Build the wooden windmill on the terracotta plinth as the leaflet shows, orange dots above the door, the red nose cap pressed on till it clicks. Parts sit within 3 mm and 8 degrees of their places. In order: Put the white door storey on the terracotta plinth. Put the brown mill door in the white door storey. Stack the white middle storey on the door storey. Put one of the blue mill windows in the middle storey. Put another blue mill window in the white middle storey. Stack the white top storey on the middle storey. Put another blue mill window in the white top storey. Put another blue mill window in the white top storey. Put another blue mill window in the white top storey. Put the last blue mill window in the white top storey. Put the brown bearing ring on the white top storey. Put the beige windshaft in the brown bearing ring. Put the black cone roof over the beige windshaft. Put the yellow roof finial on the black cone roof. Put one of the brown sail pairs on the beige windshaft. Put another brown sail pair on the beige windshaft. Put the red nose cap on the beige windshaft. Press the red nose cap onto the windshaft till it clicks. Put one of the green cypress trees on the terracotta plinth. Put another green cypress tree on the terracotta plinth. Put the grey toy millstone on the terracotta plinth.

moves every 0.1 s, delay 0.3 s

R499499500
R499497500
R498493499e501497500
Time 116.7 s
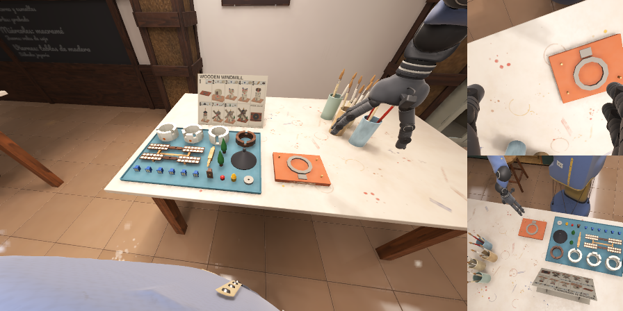C544 R606574351500600500412500547152t500408677i515590678m485590678e649462252 E528544

R498488499e501491501
R498483499e502486501
R498480500e502483501
R499476500e501481500
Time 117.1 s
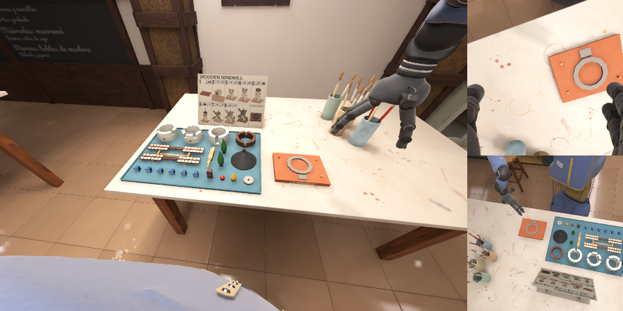C544 R606574351500600500412500547152t500408677i515590678m485590678e648463251 E528544

R499473500e500480499
R499477499e501482500
R498480499e502483501
R498480500e502482502
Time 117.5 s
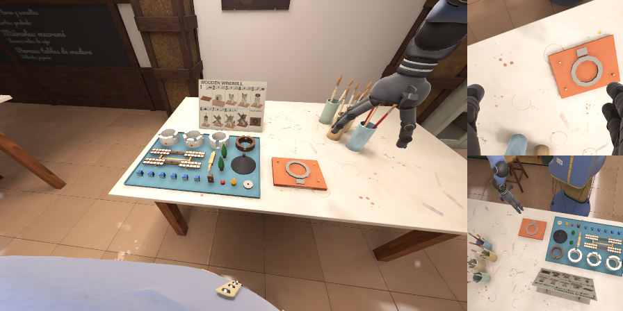C544 R606573351500600500412500547152t500408677i515590678m485590678e648463251 E528544

R499478500e501481501
R499477499e501481500
R498478499e502482501
R498478500e502481502
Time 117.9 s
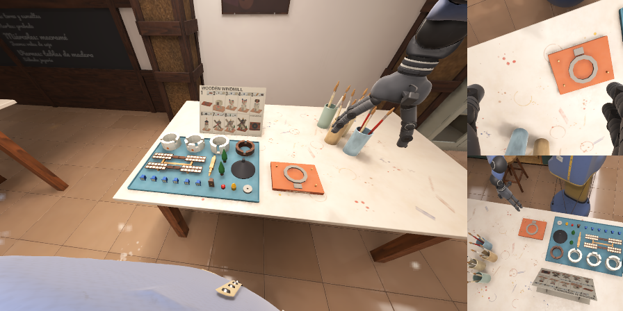C544 R606573352500600500412500547152t500408677i515590678m485590678e648463251 E528544

R499478500e501480501
R498477499e501481500
R498478499e502482501
R499479500e502481501
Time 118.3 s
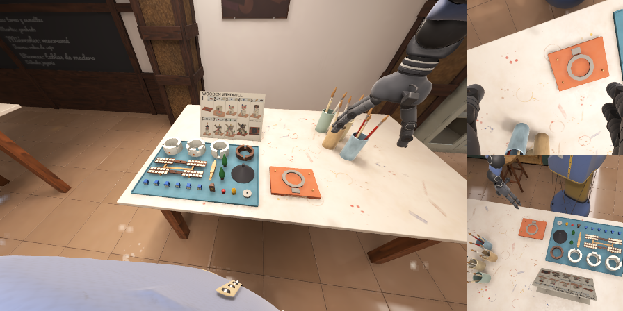C544 R606573352500600500412500547152t500408677i515590678m485590678e648463251 E528544

R499479500e501481501
R498478499e501482501
R498479499e502482501
R498477500e502481501
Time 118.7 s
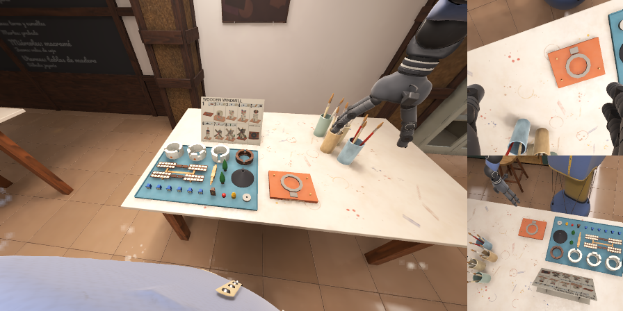C544 R606573351500600500412500547152t500408677i515590678m485590678e648463251 E528544

R498478500e502481501
R498478499e501481501
R498479499e501482501
R498480499e502483501
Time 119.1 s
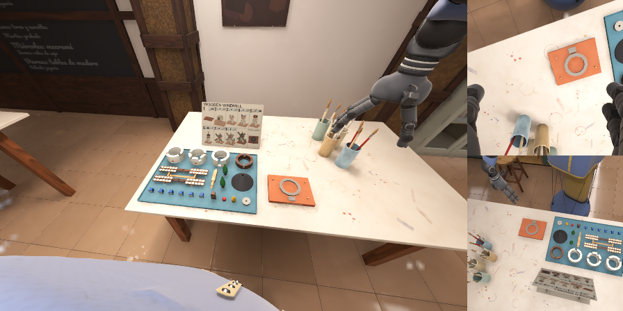C544 R606573351500600500412500547152t500408677i515590678m485590678e648463251 E528544

R499485500e503484503
R499490500e503490503
hold
hold
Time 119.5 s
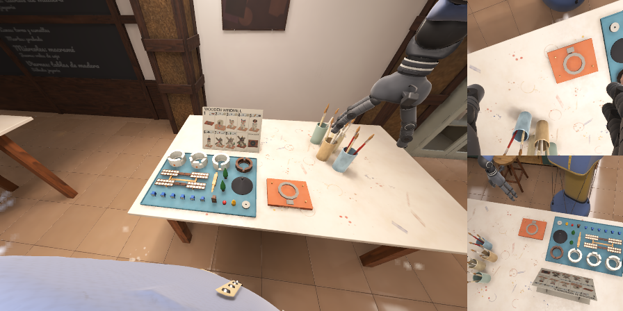C544 R606573351500600500412500547152t500408677i515590678m485590678e648463251 E528544

hold
hold
hold
hold
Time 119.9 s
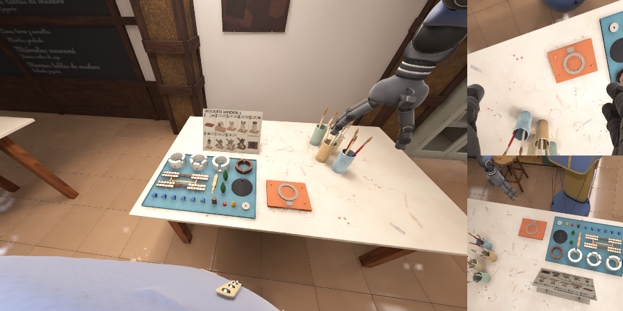C544 R606575351500600500412500547152t500408677i515590678m485590678e648463252 E528544

B499505500
B498513499
B497522499
B495531498
B494539498
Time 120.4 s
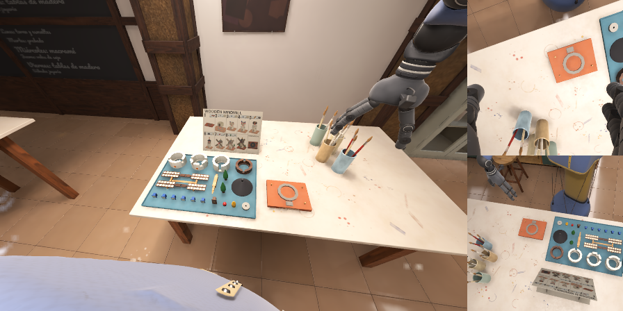C544 R606575351500600500412500547152t500408677i515590678m485590678e648462252 E528544

B493546498
B491553497
B490559497
B490563497
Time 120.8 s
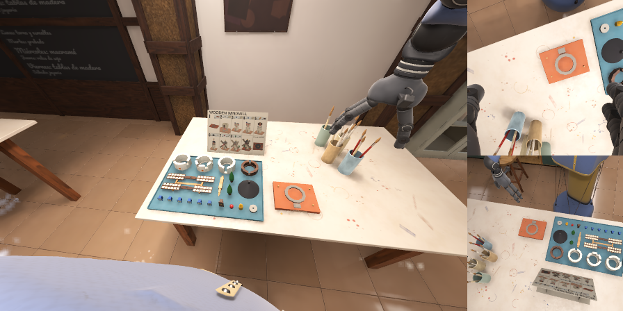C544 R605575352500600500412500547152t500408677i515590678m485590678e647462253 E528544

B490566496
B490568496
B489568497
B489568497
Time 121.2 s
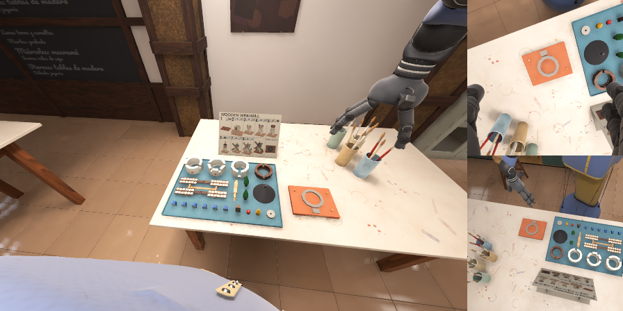C544 R605574352500600500412500547152t500408677i515590678m485590678e648462252 E528544

B490566496
B490562496
B491558497
B492552498
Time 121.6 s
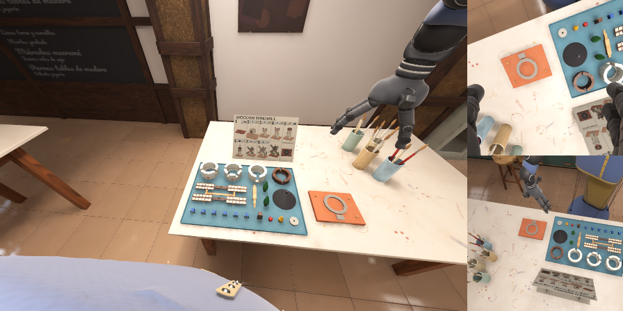C544 R606575351500600500412500547152t500408677i515590678m485590678e648462252 E528544

B493545498
B494537498
B495529498
B497520499
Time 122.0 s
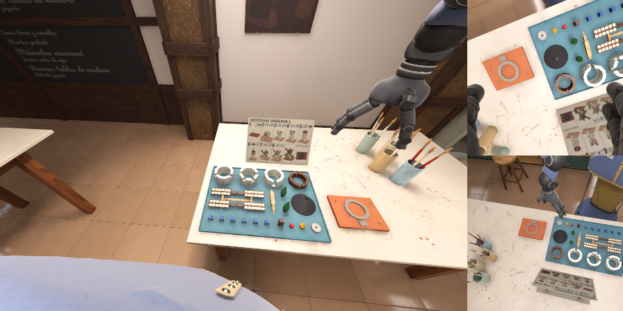C544 R607574351500600500412500547152t500408677i515590678m485590678e649463251 E528544

B498511500
hold
hold
hold
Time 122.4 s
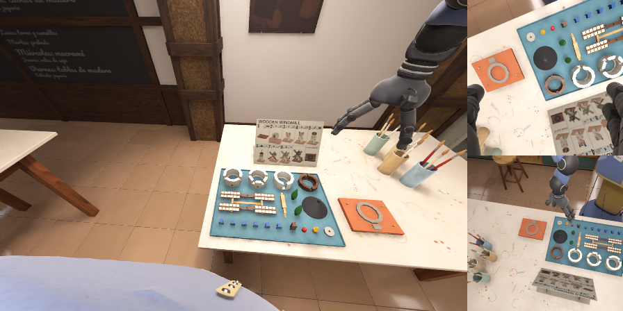C544 R607574351500600500412500547152t500408677i515590678m485590678e650463251 E528544

R496498500
hold
hold
hold
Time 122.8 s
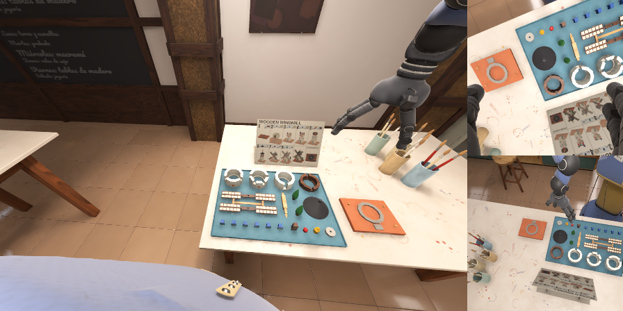C544 R606575351500600500412500547152t500408677i515590678m485590678e648463251 E528544

hold
E498500
E481502
E451505
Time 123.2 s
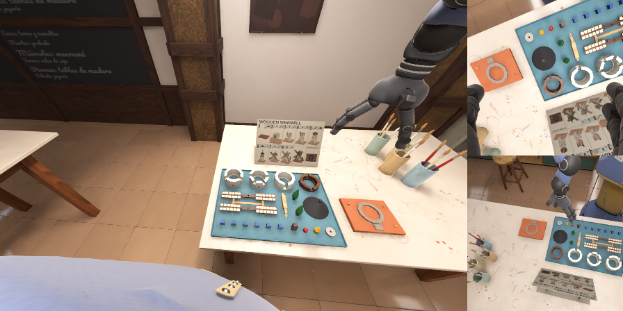C544 R606574351500600500412500547152t500408677i515590678m485590678e649462252 E528544

E420509
E401511
E402511
E424508
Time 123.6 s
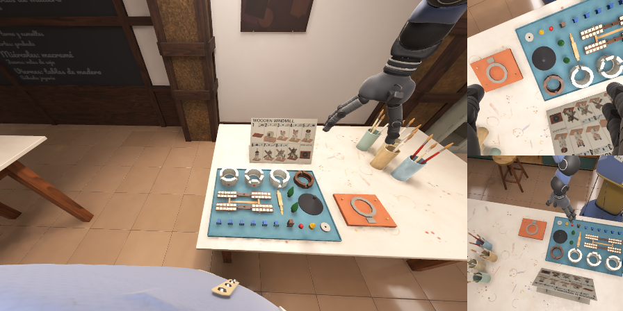C544 R597574359500600500409500541152t500408677i515590678m485590678e646462262 E524544

hold
hold
hold
hold
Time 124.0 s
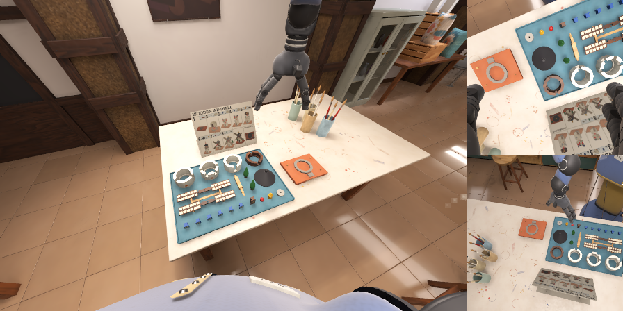C547 R544573386500600500400500506152t500408677i515590678m485590678e625461313 E503546

hold
hold
hold
R493510501500495500500t500507500i500493500m500493500
R486522503500490500500t500512500i500488500m500488500
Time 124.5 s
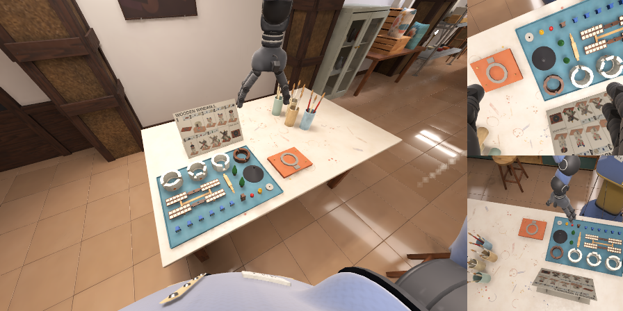C548 R527573390500600500400500495152t500408677i515590678m485590678e615461326 E497547

R481531505500486500500t500511500i500489500m500489500
R480534505500484500500t500509499i500490499m500490499e484513521
R481534505501482500500t500507499i500496499m500496499e483512519
R483531504501481500500t500506500i500496500m500496500e485512518
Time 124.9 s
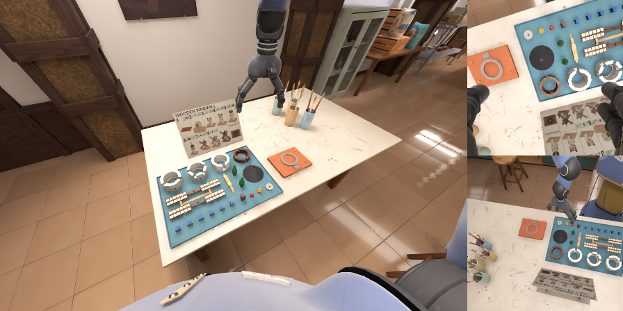C547 R524580391500600499401500485141t500417677i515581679m485581679e613463330 E497547

R484529504501482500500t500500501i500499500m500499500e486514518
R484527504501482501500t500501502i500493501m500493501e486514517
R484527504501482501500t500499500i500497500m500497500e485513516
R485526504501482501500t500501499e485512515
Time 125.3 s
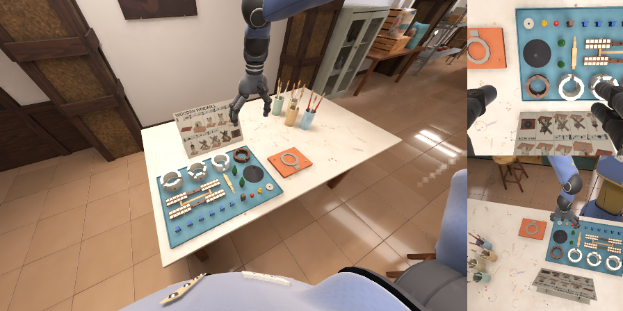C548 R517593393501600499408501462127t500425676i515575678m485575678e605468338 E497547

R485526503500482500500t500510501i500494501m500494501
R485525503500481500500t500502500i500501500m500501500e490522518
R486525503501481500500t500504500i500497500m500497500e495529520
R487524504501482501500t500497498i500503499m500503499
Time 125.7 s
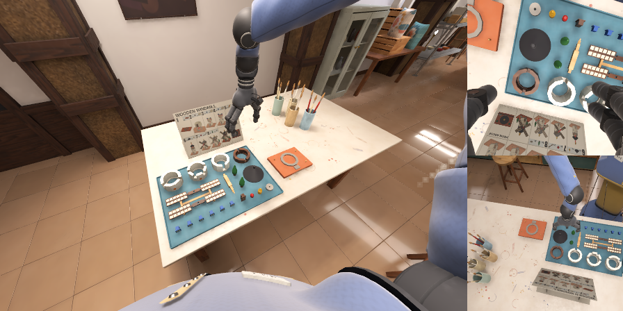C548 R510608396500600500424500435123t500425677i515571678m485571678e598473345 E497547

R487524504501482501500t500498499
R486524503501482500500
R485524503501482500500
R485525503500482500500e486521515
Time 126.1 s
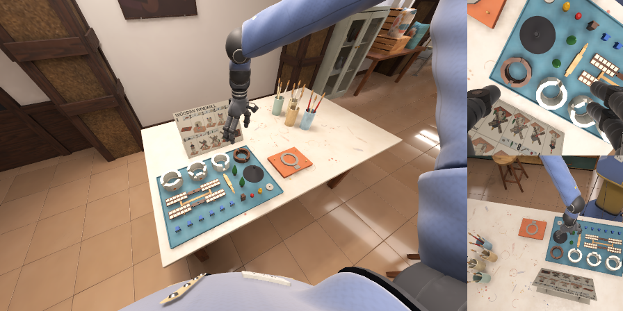C548 R504619398500600500445500416117t500429677i515569678m485569678e593481352 E497547

R486525503500482500500e491528517
R486525504501482500500e489526515
R486526504501482500500e484519512
R485526503500482500500e480517511
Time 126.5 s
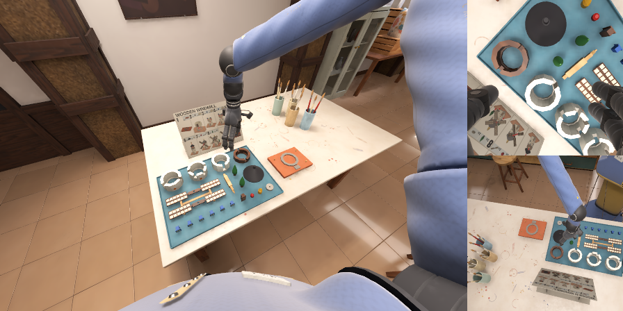C548 R498630399501600499471499404121t500427677i515571678m485571678e586488358 E497547

R485526503500482500500e483521512
R484528504501482501500e489531514
R485530504501482501500e489531513
R485532504501482500500
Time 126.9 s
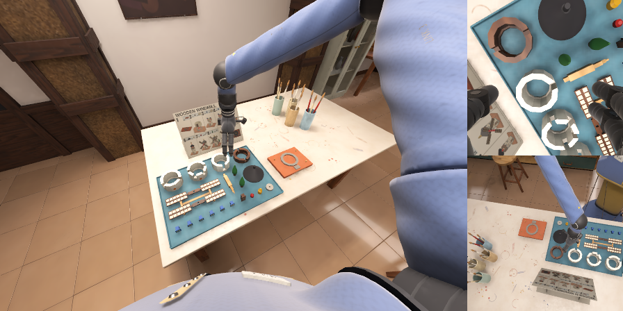C548 R492642402501600499498499400121t500427677i515571678m485571678e579496363 E497547

R483533505501482500500e479528511
R483535504501483500500e485539513
R487532503501486500500e488536511
R492525502501490500500e490522506
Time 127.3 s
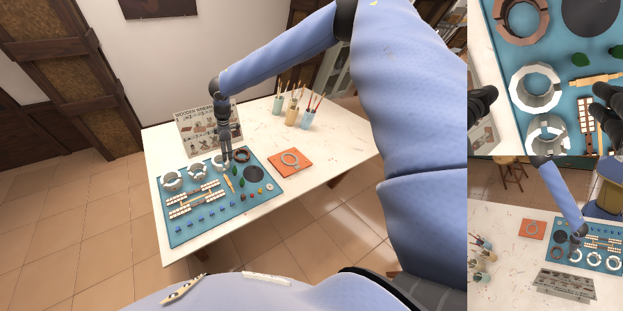C548 R486656404501600500526499403121t500427677i515571678m485571678e571507368 E497547

R495514500501495501500
hold
R499498499500500500500
hold
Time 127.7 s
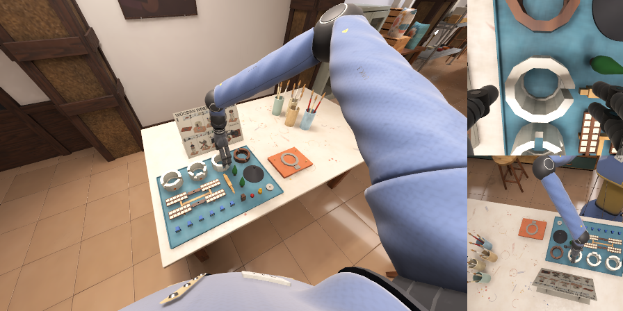C548 R481669405501600500544500410121t500427677i515571678m485571678e566519372 E497547

hold
hold
hold
R499498498
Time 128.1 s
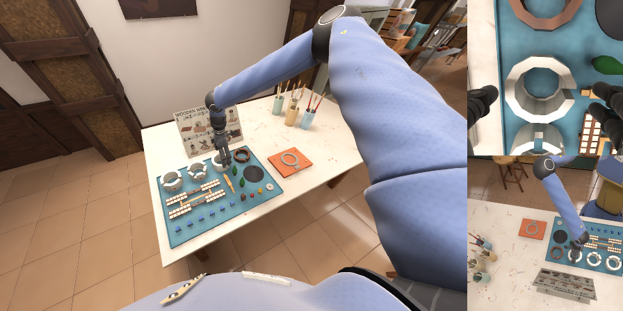C548 R481669406500600500544500410121t500427677i515571678m485571678e565520372 E497547

R498497498
hold
hold
hold
R497511499500499500500
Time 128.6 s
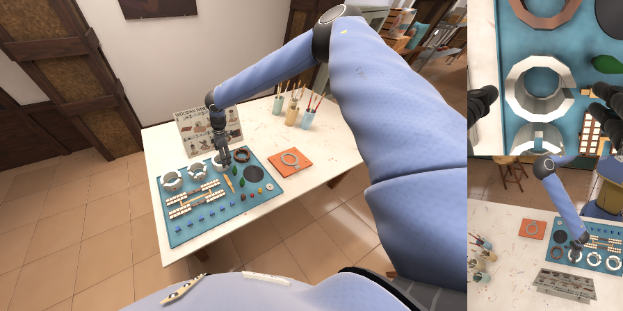C548 R481669405500600500544500410121t500427677i515571678m485571678e565520372 E497547

R495522499
R496524499500499500500
R498519500
R499510500
hold
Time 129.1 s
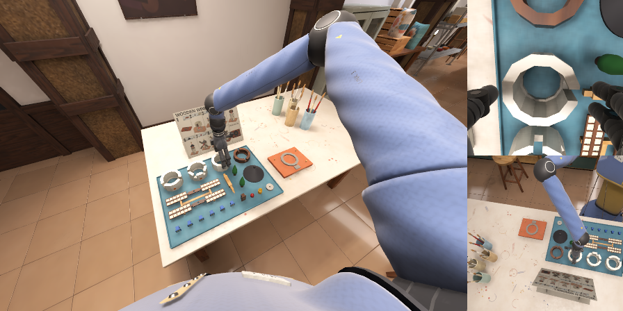C548 R480674405500600500545499411121t500427677i515571678m485571678e563524373 E497547

hold
Rt500506500i500495500m500495500
Rt500507500
Rt500506500i500494500m500494500
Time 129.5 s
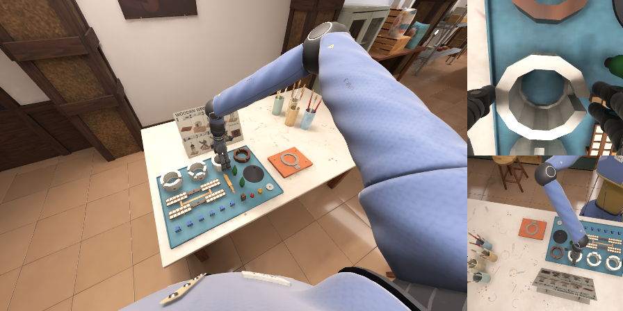C548 R479679406500600500545500411121t500427677i515571678m485571678e562528374 E497547

Rt500498500i500494500m500494500
R500499498i500494500m500494500
Ri500494500m500494500
Ri500494500m500494500
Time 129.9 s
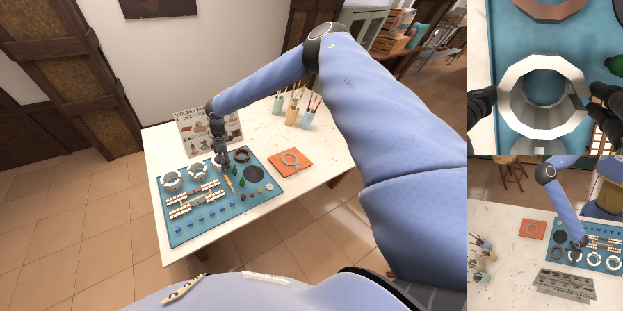C548 R479679406500600500545500411111t500432677i515566678m485566678e562528374 E497547

Ri500494500m500494500
Rt500504500i500499500m500499500
Rt500513501i500495501m500495501
Rt500521500i500489500m500489500
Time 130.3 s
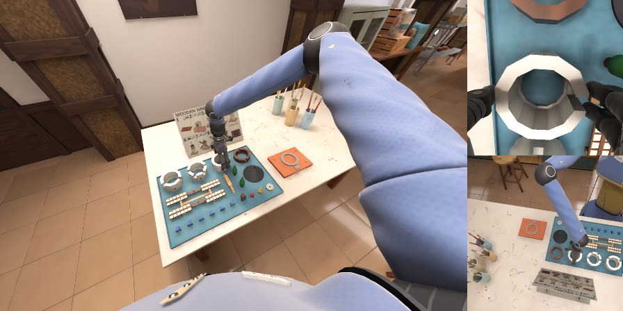C548 R479679406500600500545500411109t500429677i515560678m485560678e563528374 E497547

Rt500525500i500483500m500483500
Ri500482499m500482499
Rt500524500i500480499m500480499
hold
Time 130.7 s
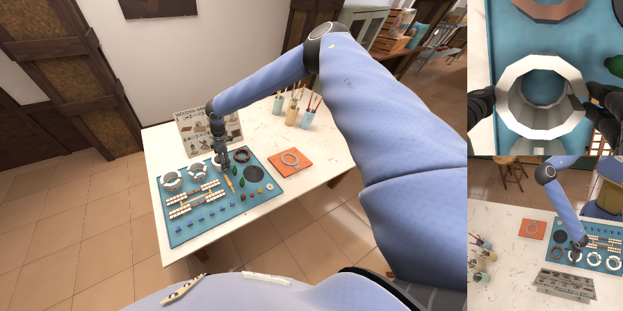C548 R479679406500600500545500411105t500432677i515560678m485560678e563528374 E497547

hold
R499485499
R499470499
R499458500e506472494
R500454499e505470493
R504460499e509477494
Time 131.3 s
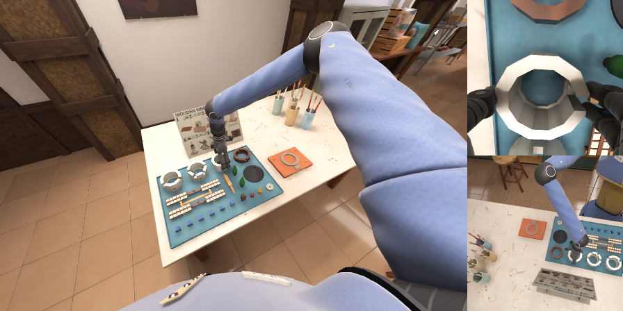C548 R479679405500600500545500411104t500432676i515559678m485559678e563527374 E497547

R512472500e514484495
R528482502e525488494
R542487503e535490493
R550491503e548501493
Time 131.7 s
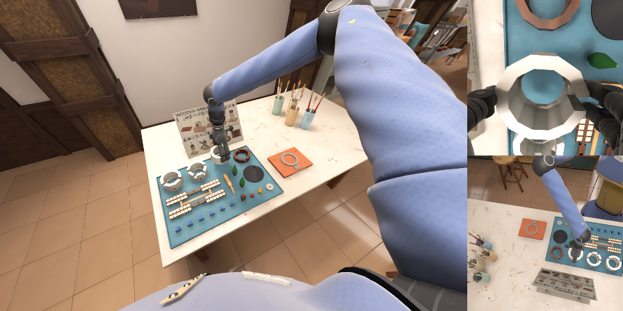C548 R480660406500600500545500411104t500432676i515559678m485559678e567514371 E497547

R551494502e553510493
R552497502
R552497503
R552498502e549514488
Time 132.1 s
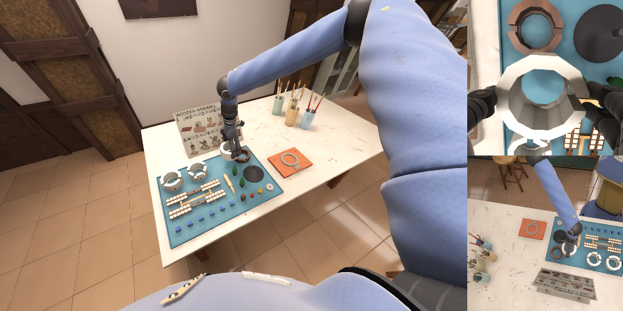C548 R497654407500600500545500411104t500432676i515559678m485559678e583510367 E497547

R552499502e550518487
R554501503e543510485
R552501503e537503484
R551502502e540512483
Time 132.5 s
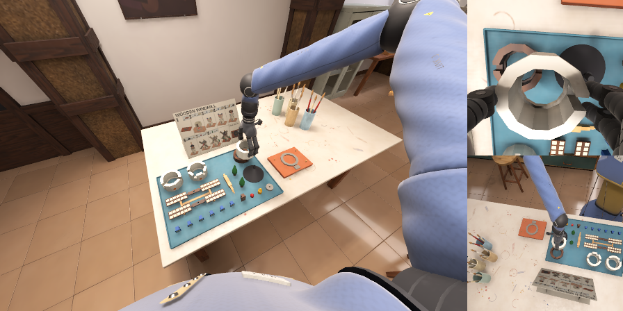C548 R520654408500600500545500411104t500432676i515559678m485559678e604513362 E497547

R552503502500501499500e542520482
R553505502
R552507503
R551509503e535522481
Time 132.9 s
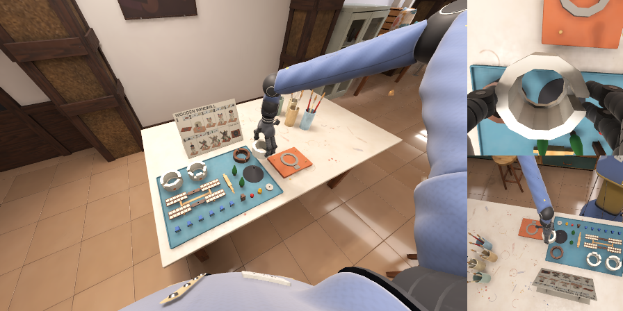C548 R543655410500600500545500411104t500432676i515559678m485559678e623517355 E497547

R550512502e534526481
R549516502e527519483
R545518502e519513487
R533518501
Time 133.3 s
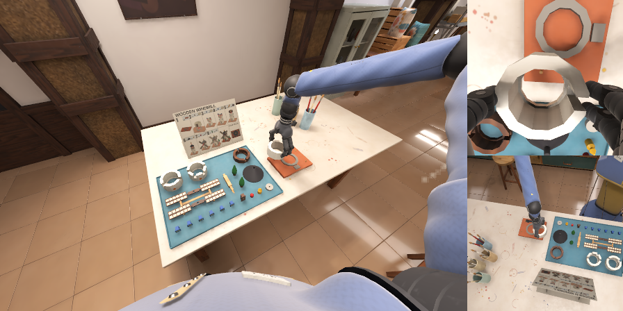C548 R566659412500600500545500411104t500432676i515559678m485559678e639524346 E497547

R520516501e511518494
R509510499
hold
hold
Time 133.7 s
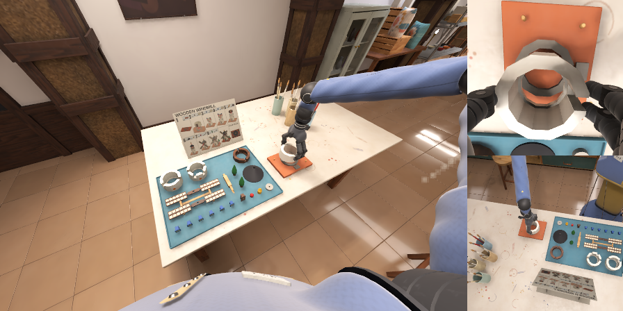C548 R585667413500600500545500411104t500432676i515559678m485559678e648531339 E497547

R499497499
hold
hold
R500499500
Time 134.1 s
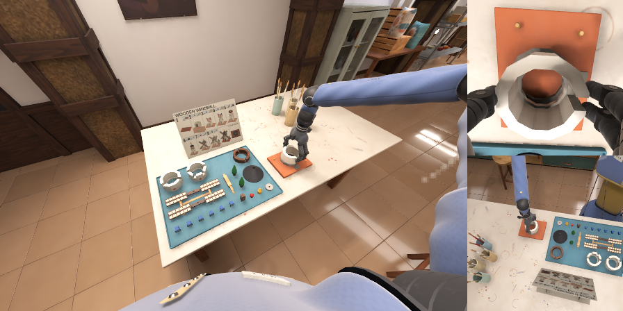C548 R587670413500600500545500411104t500432676i515559678m485559678e650534338 E497547

R500501501
R500502501
R500502501
R500502501
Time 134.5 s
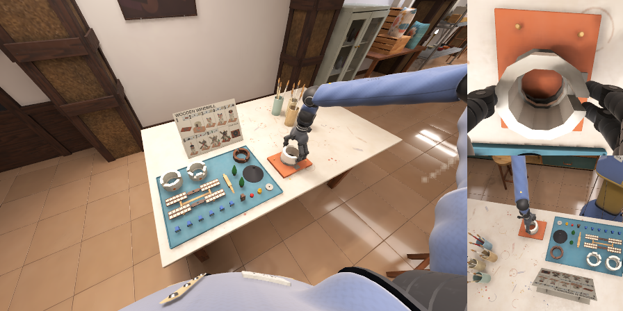C548 R588670414500600500545500411104t500432676i515559678m485559678e650534339 E497547

R500502501501499501500
R500502501
R499502500500500500500
R498502499
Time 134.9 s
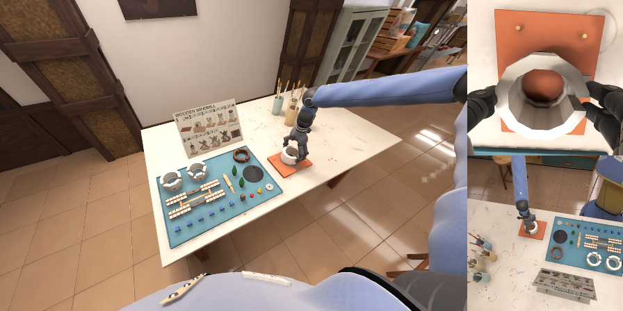C548 R588672415500600500545500411104t500432676i515559678m485559678e649535339 E497547

R499502499
R499501499
hold
R499498499
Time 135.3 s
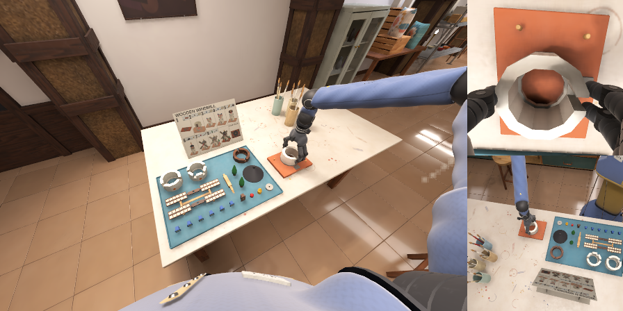C548 R588674415500600500545500411104t500432676i515559678m485559678e649536339 E497547

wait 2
Rt500519501i500486500m500486500
Rt500507503i500495503m500495503
Rt500490504i500510504m500510504
R499499499t500479501i500527501m500527501
Ri500525499m500525499
Rt500487498
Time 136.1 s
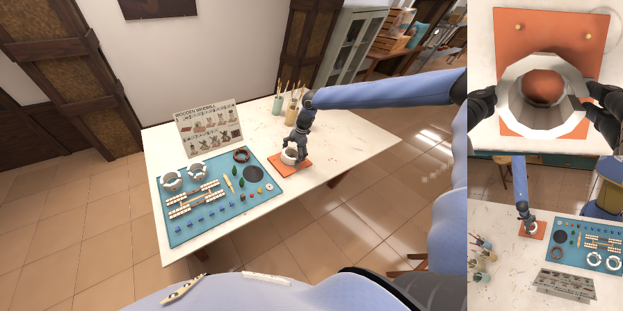C548 R588675415500600500545500411105t500432677i515560678m485560678e649537340 E497547

Rt500494498i500510497m500510497
Rt500496499
Rt500496498
R500495499t500498499i500502500m500502500
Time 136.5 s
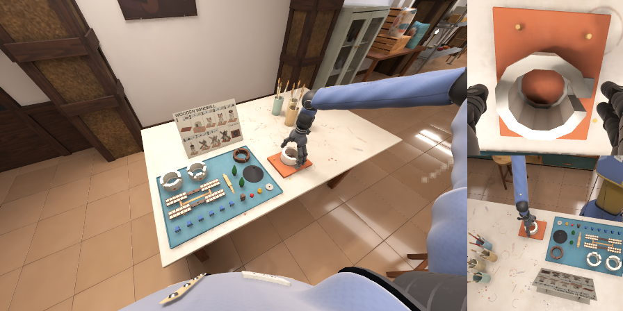C548 R588675415500600500545500411150t500412678i515585680m485585680e649537340 E497547

R500489499
R499482499
R498477499
R497477497t500509500i500491500m500491500
